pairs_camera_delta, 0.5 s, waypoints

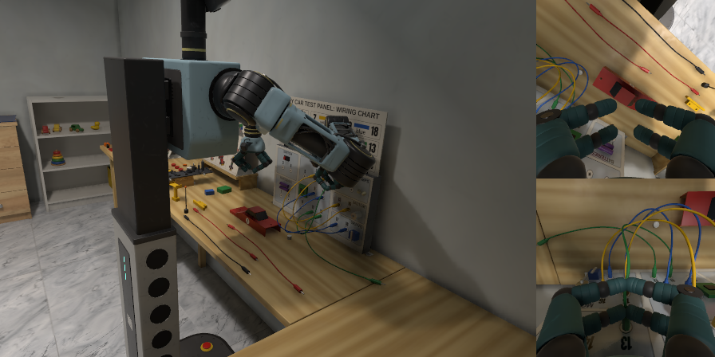R 208 44 1178, -3 95 32, -58 -28 76, 0, tips 19 -5 108, 19 6 109, -19 7 107, -19 -7 107. L -57 -18 1244, -4 95 31, -94 -14 30, 19, tips 19 18 109, 19 -17 109, -19 -17 109, -19 17 109. Base. Camera 593, 5 -95 -31

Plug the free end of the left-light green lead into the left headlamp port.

R: position x=-3 y=-12 z=-8 rotation rx=+0.0 ry=+0.5 rz=+0.2 grip=+21 thumb thumb_x=+0 thumb_y=-14 thumb_z=+1 index index_x=+0 index_y=+12 index_z=+0 middle middle_x=+0 middle_y=+14 middle_z=+3 ring ring_x=+0 ring_y=-14 ring_z=+3 | L: position x=+3 y=+1 z=+3 rotation rx=-0.1 ry=-0.1 rz=+0.1 grip=+1 thumb thumb_x=+0 thumb_y=+0 thumb_z=+0 index index_x=+0 index_y=+0 index_z=+0 middle middle_x=+0 middle_y=+0 middle_z=+0 ring ring_x=+0 ring_y=+0 ring_z=+0 | base forward=+1 left=+0 turn_left=+0.0
